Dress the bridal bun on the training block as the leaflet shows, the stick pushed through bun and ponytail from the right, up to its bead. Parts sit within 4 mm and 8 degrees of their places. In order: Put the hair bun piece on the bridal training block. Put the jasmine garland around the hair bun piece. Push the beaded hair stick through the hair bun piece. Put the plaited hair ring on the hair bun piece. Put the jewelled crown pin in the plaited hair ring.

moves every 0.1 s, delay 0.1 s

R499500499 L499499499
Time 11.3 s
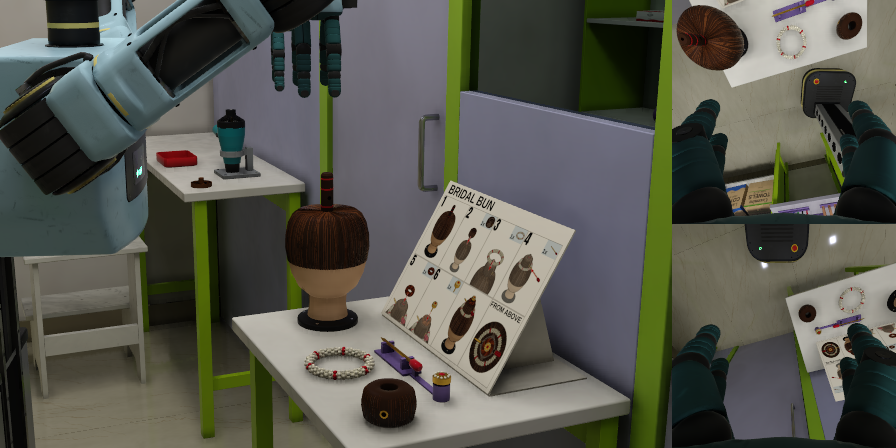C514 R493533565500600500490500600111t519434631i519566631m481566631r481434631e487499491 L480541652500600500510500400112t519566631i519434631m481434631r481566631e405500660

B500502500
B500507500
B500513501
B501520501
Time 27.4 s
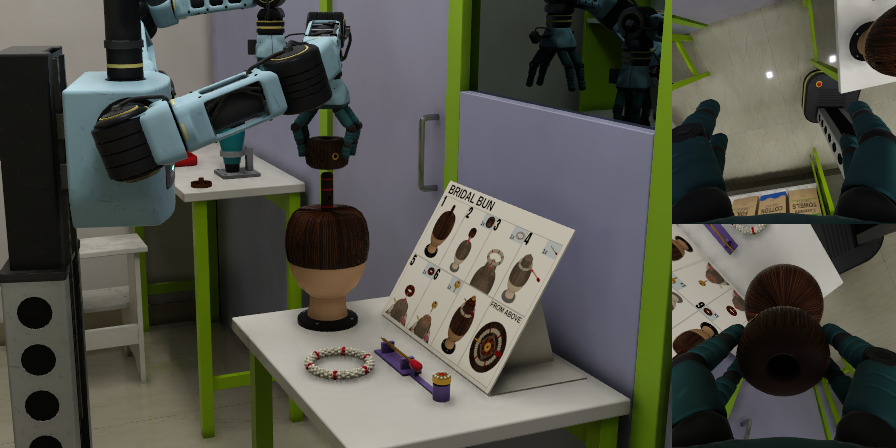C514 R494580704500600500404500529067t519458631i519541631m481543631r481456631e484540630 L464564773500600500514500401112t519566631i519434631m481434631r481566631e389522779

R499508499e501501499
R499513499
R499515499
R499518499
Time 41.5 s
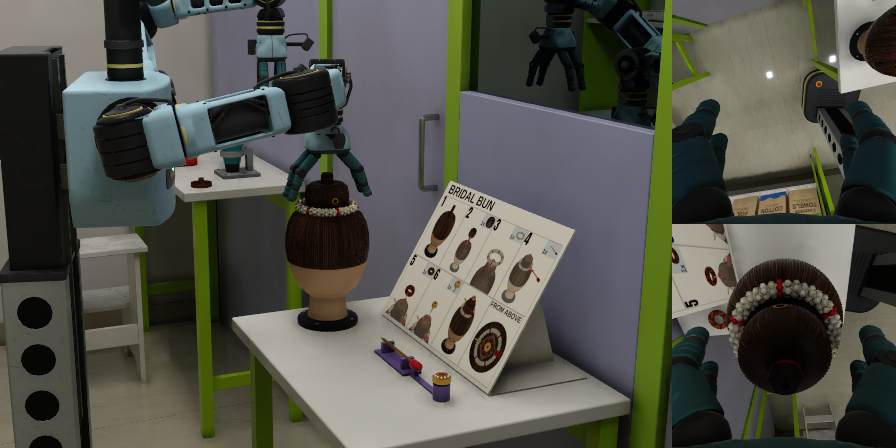C514 R495600705500600500405500470111t518426627i519574627m481574626r481425626e486547628 L464564773500600500514500401112t519566631i519434631m481434631r481566631e389523779

R512466465500496500500e503484470
R517480455500494500500e505490461
R516491455500494500500
R513497463
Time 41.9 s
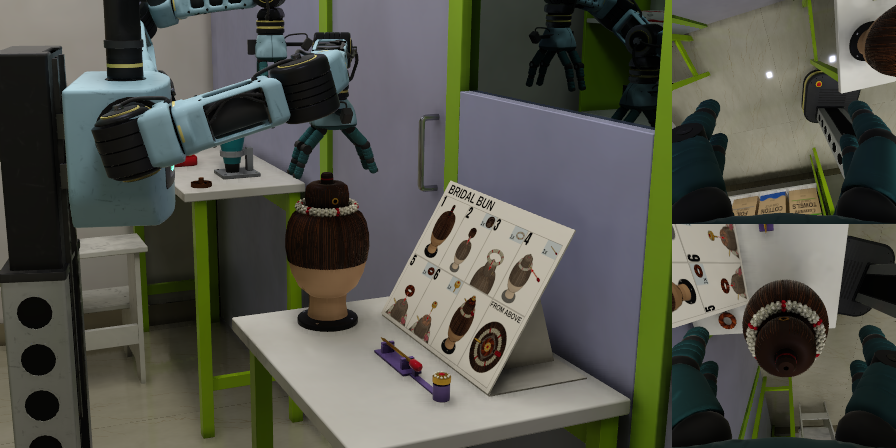C514 R498588696500600501406500466111t518426627i519574627m481574626r481425626e487542620 L464564773500600500514500401112t519566631i519434631m481434631r481566631e389522779

R508499475500497500500
hold
R501499494
hold
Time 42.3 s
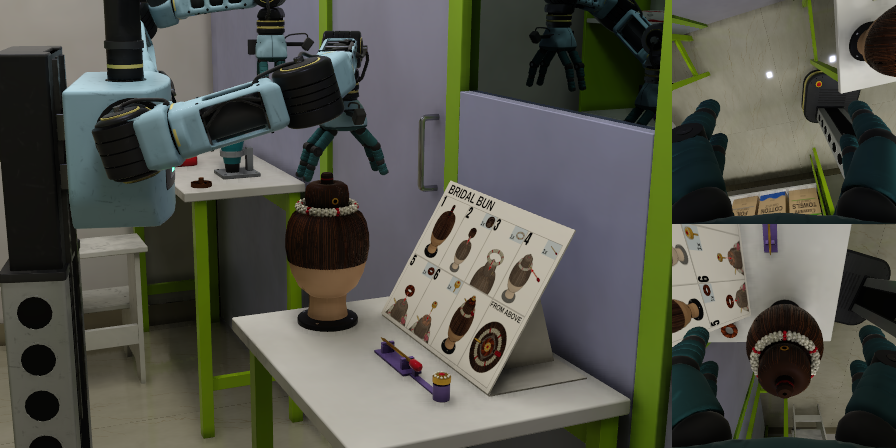C514 R502587687500600501407500462111t518426627i519574627m481574626r481425626e488542611 L464564773500600500514500401112t519566631i519434631m481434631r481566631e389523779

hold
hold
R505504493t500512505i500487505m500488505r500513505 L500500496498498501500t500488500i500512500m500512500r500488500
R510510487 L502500493496495502500
R517521477t500511504i500488504 L505501488493490504500t500489500i500511500m500511500r500489500
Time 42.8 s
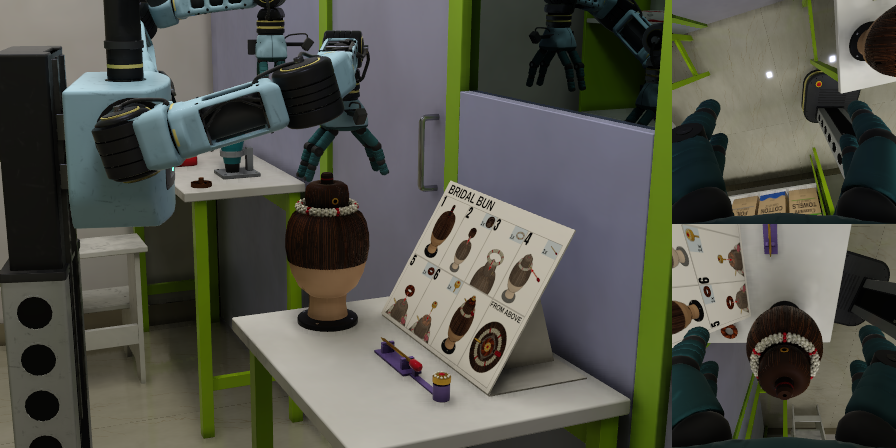C514 R502588686500600501407500462111t518428628i519572627m481573627r481427627e488543611 L464564773500600499514499401112t519564631i519436631m481436631r481564631e389523779

R521530469t500512501i500489502m500490502r500511502 L507502484490486506500t500489499i500510499m500510499r500490499
R524540462t500512500i500488500m500487500r500513500 L509503480488483507500t500489500i500511500m500511500r500489500
R524545458t500511500i500489500m500488500r500512500e501520467 L509504478487481507500t500489500i500511500m500511500r500489500
R523548456t500511500i500489500m500489500r500511500 L509504478486481507500t500488500i500512500m500512500r500488500
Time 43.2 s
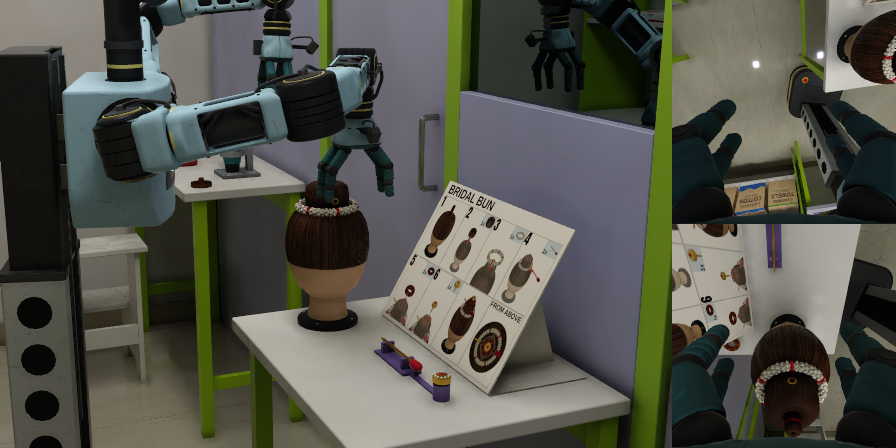C514 R509596678500600501407500462096t518445632i519557632m481558631r481443631e489548603 L466565768495599489528491404081t519548631i519450631m481450631r481550631e393521778

R522550455t500511500i500489500m500488500r500511500 L509504478486480507500t500488500i500511500m500511500r500489500
R521550455499500500500t500511500i500489500m500488500r500512500 L509504478485480508500t500488500i500511500m500511500r500489500
R522550455t500511500i500489500m500488500r500511500 L510504478485480508500t500489500i500512500m500512500r500488500
R522550455t500511500i500489500m500488500r500511500 L510504478485481508500t500495500i500511500m500511500r500489500
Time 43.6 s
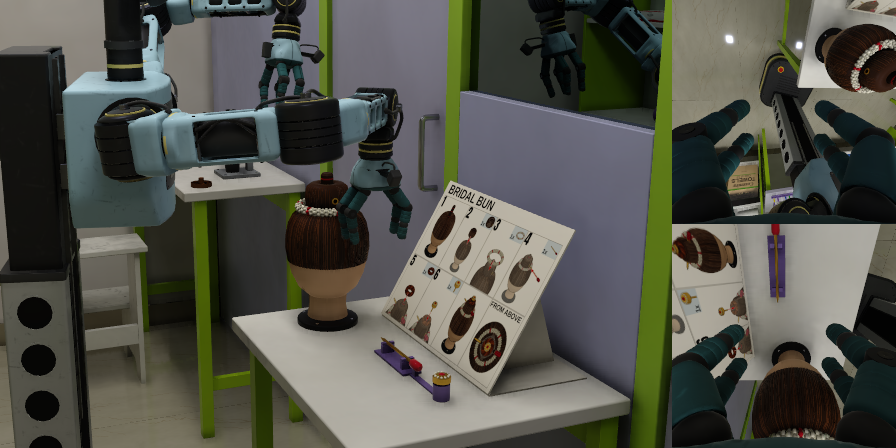C514 R517612664500600501407500462070t518458631i519544631m481545631r481456631e489555592 L470566761491596472549480415055t519534631i519463631m481463631r481537631e398519778

R522551456t500512500i500489500m500488500r500512500e493520477 L510504478486481507500t500496500i500505500m500505500r500495500
R522551456t500512500i500488500m500488500r500512500e493517480 L509504478486480508500
R521550456t500513500i500488500m500488500r500512500e493518483 L509504478486480508500t500493499i500508498m500508498r500492498e507501501
R521547458t500511500i500487500m500488500r500513500 L509504478485480508500t500499500i500502500m500502500r500498500e505502502
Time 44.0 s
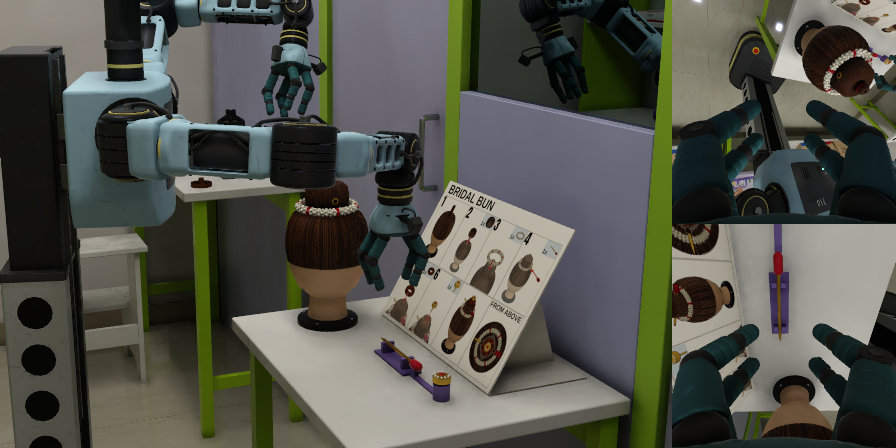C514 R525629650499600500407499462044t518472632i519532632m481531631r481469631e487562584 L473568754491589455568473432040t519527631i519471631m481471631r481529631e402520779

R519543461t500506500i500488500m500489500r500511500 L509504478485480507500t500495499i500509498m500509498r500491498
R515535468t500504500i500494500m500494500r500506500 L509505478485480507500t500502500i500499500m500499500r500501500
R511525477t500503499i500497499m500498499r500502499 L508505478486480507500
R506514486t500501500i500498500m500498500r500502500 L508504478486480508500r500503501
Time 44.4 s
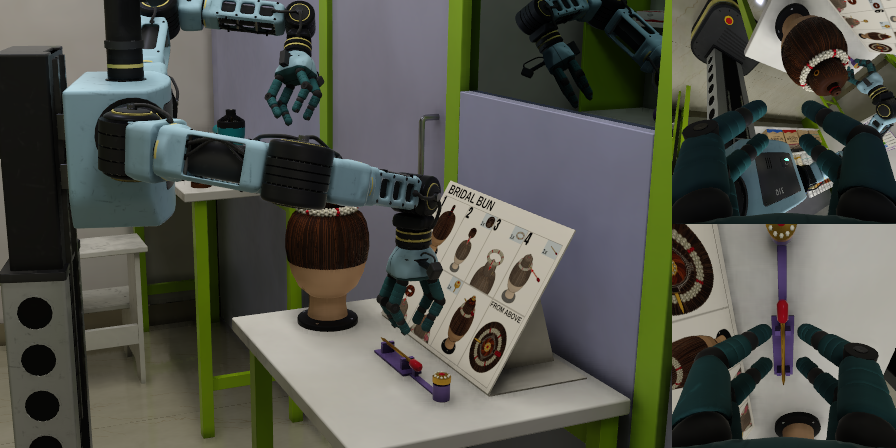C514 R531644637499600500407499462021t518482632i519519632m481519631r481481631e485568580 L477569746495579439584470454030t519523631i519477630m481477630r481523630e403521780

L508504478486481508500m500498501
R500502497 L508504479486481507500
Ri500499500r500501500 L507504481487483507500
L505503485489486505500
